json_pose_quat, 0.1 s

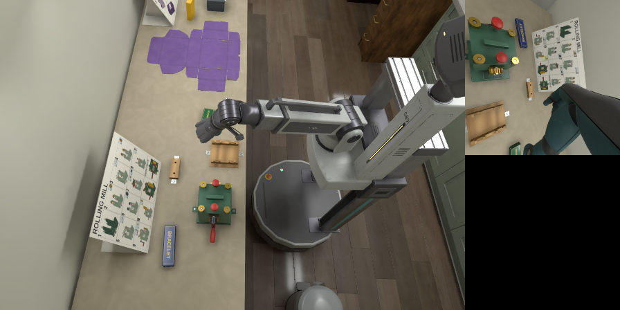R 589 72 320, -15 -52 -84, 84 38 -39, 50, tips 15 0 122, 15 94 121, 6 37 87, -8 31 78, -18 32 70. Base. Camera 592 716 1370, -7 -47 -88, -100 3 6
{"arm": {"position": [0.589, 0.072, 0.320], "rotation": [0.070, 0.482, 0.829, -0.276], "gripper": 0.050, "thumb": [0.015, 0.000, 0.122], "index": [0.015, 0.094, 0.121], "middle": [0.006, 0.037, 0.087], "ring": [-0.008, 0.031, 0.078], "little": [-0.018, 0.032, 0.070]}, "base": [0.000, 0.000, 0.000]}

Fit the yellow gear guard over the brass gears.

{"arm": {"position": [0.590, 0.053, 0.322], "rotation": [0.063, 0.525, 0.806, -0.265], "gripper": 0.051, "index": [0.015, 0.094, 0.122], "ring": [-0.008, 0.031, 0.077], "little": [-0.018, 0.032, 0.071]}}
